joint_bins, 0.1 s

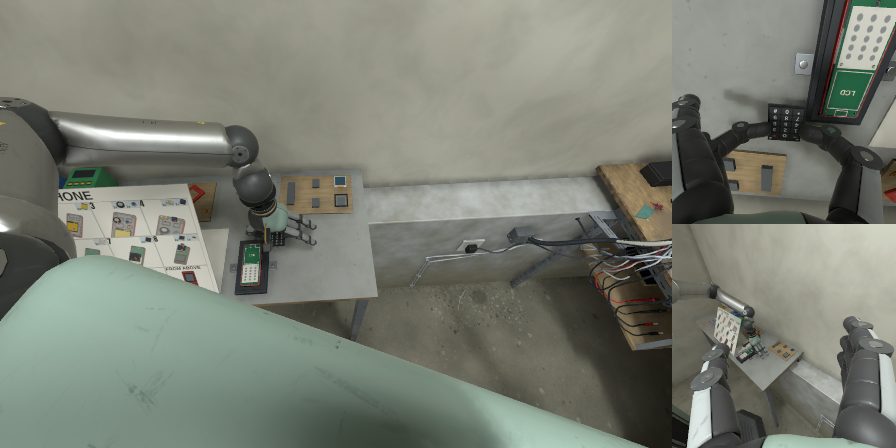R joints -21 59 61 129 -60 46 167, 400 -291 554, 42 90 -15, 91 -42 2, 126, tips 0 -75 145, 23 74 147, 0 74 147, -23 74 147. L joints 65 58 -96 109 -65 -21 68, 414 286 48, 2 -3 -100, -37 93 -4, 29, tips 0 26 129, 23 -93 136, 0 -21 130, -23 -94 136. Torso joints 844. Base. Head 19 60. Camera 117 21 753, 47 16 -87, 32 -95 0

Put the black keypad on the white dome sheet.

129 129 128 128 128 128 129 255 128 128 128 128 128 128 128 128 128 128 128 128 125 140 125 142 132 123 130 29 128 128 128 128 128 128 128 128 128 128 128 128 126 128 128 128 128 128
